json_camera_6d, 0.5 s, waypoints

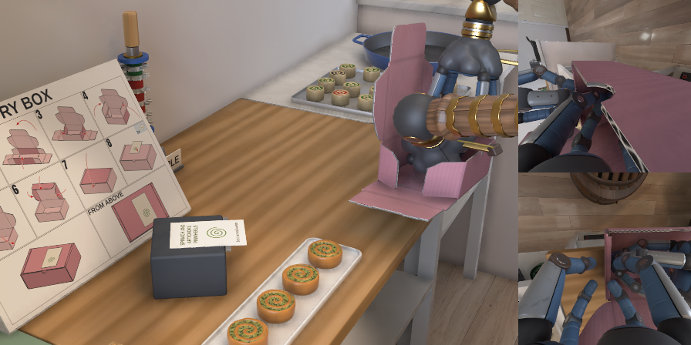R 401 -93 1491, -13 96 25, -96 -6 -28, 39, tips 0 -35 179, 34 2 181, -3 24 172, -34 0 179. L 382 -34 1476, 42 20 88, 41 83 -38, 3, tips 0 13 180, 11 1 179, 0 -10 179, -12 1 180. Base. Camera 647, -1 -90 -43
{"right": {"position": [0.401, -0.093, 1.491], "rotation": [0.254, 0.278, -0.926, -0.958, -0.058, -0.280], "gripper": 0.039, "thumb": [0.000, -0.035, 0.179], "index": [0.034, 0.002, 0.181], "middle": [-0.003, 0.024, 0.172], "ring": [-0.034, 0.000, 0.179]}, "left": {"position": [0.382, -0.034, 1.476], "rotation": [0.810, -0.523, -0.265, 0.409, 0.828, -0.384], "gripper": 0.003, "thumb": [0.000, 0.013, 0.180], "index": [0.011, 0.001, 0.179], "middle": [0.000, -0.010, 0.179], "ring": [-0.012, 0.001, 0.180]}, "base": [0.000, 0.000, 0.000]}

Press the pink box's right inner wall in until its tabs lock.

{"right": {"position": [0.406, -0.079, 1.494], "rotation": [0.253, 0.278, -0.927, -0.962, -0.028, -0.271], "gripper": 0.064, "thumb": [0.000, -0.035, 0.179], "index": [0.034, 0.000, 0.180], "middle": [0.001, 0.049, 0.186], "ring": [-0.035, 0.000, 0.179]}, "left": {"position": [0.383, -0.028, 1.481], "rotation": [0.811, -0.522, -0.265, 0.408, 0.828, -0.385], "gripper": 0.000, "thumb": [0.000, 0.001, 0.174], "index": [0.007, -0.002, 0.178], "middle": [0.002, -0.012, 0.179], "ring": [-0.006, -0.001, 0.177]}, "base": [0.000, 0.000, 0.000]}
